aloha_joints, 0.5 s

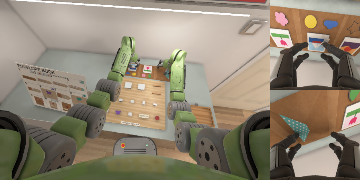R joints 6 19 19 73 152 103 79, 678 -244 34, 45 2 -89, 40 89 22, 86, tips 19 -51 147, 18 51 146, -18 51 146, -18 -51 147. L joints -16 42 16 44 149 102 69, 709 15 49, 28 -9 -96, 11 99 -7, 40, tips 18 30 147, 18 -26 147, -18 -26 147, -18 25 147. Torso joints 682. Base. Head 0 60. Camera 100 0 691, 50 0 -87, 0 -100 0
[-0.277, 0.729, 0.274, 0.776, 2.600, 1.784, 1.196, 0.32, 0.018, 0.030, 0.147, 0.018, -0.026, 0.147, -0.018, -0.026, 0.147, -0.018, 0.025, 0.147, 0.108, 0.337, 0.340, 1.272, 2.652, 1.794, 1.387, 0.69, 0.019, -0.051, 0.147, 0.018, 0.051, 0.146, -0.018, 0.051, 0.146, -0.018, -0.051, 0.147, 0.682, 0.000, 0.000, 0.000, -0.001, 1.050]

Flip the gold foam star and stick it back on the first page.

[-0.256, 0.721, 0.280, 0.781, 2.605, 1.791, 1.166, 0.20, 0.018, 0.026, 0.146, 0.018, -0.014, 0.144, -0.018, -0.013, 0.144, -0.018, 0.013, 0.144, 0.111, 0.334, 0.334, 1.272, 2.667, 1.781, 1.389, 0.69, 0.019, -0.052, 0.147, 0.018, 0.052, 0.146, -0.018, 0.051, 0.146, -0.018, -0.051, 0.147, 0.682, 0.000, 0.000, 0.000, -0.001, 1.048]
